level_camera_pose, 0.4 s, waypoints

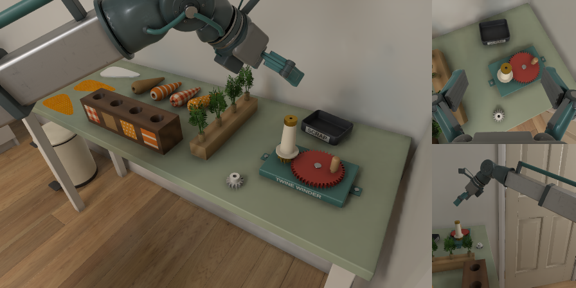R 97 240 496, 64 68 36, 53 -5 -85, 96. Base. Camera 492, -4 63 77, 100 7 0
R524560374564568536553495415096 B500500500

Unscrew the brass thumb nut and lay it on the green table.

R527559379566564538549500413096
